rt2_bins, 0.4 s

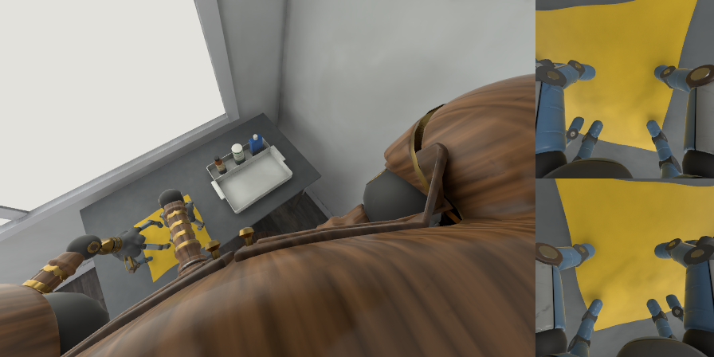R 386 314 37, -6 25 -97, 54 82 18, 131, tips 0 -75 179, 75 0 179, 0 75 179, -75 0 179. L 353 462 37, 5 -26 -96, -84 52 -18, 130, tips 0 75 179, 75 0 179, 0 -75 179, -74 0 179. Base. Camera 89 -14 943, 39 -15 -91, -36 -93 0

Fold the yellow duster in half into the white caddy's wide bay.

0 127 127 121 128 128 127 84 128 128 128 128 128 128 128 128 128 128 128 128 127 127 121 129 128 128 85 128 128 128 128 128 128 128 128 128 128 128 128 128 128 128
